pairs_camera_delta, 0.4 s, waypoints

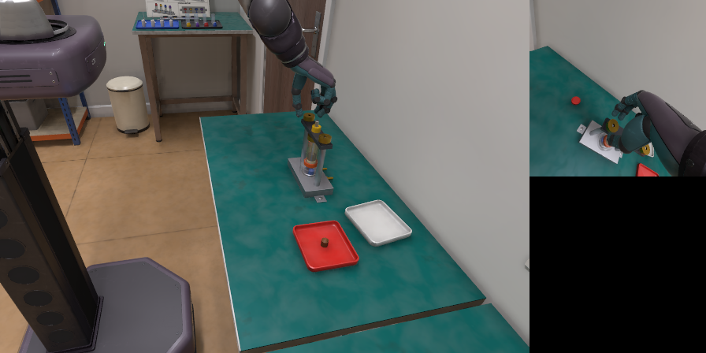R 105 -154 766, -5 81 59, 96 -11 24, 32, tips 15 23 124, 24 70 126, 6 70 126, -10 39 65, -21 40 58. Base. Camera 485, 5 -81 -59

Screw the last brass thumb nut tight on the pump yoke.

position x=+1 y=+1 z=-2 rotation rx=+2.9 ry=-49.8 rz=-36.8 grip=-1 thumb thumb_x=+0 thumb_y=+0 thumb_z=+0 index index_x=+0 index_y=+0 index_z=+0 middle middle_x=+0 middle_y=+1 middle_z=+0 ring ring_x=+0 ring_y=+1 ring_z=+0 little little_x=+0 little_y=+0 little_z=+1
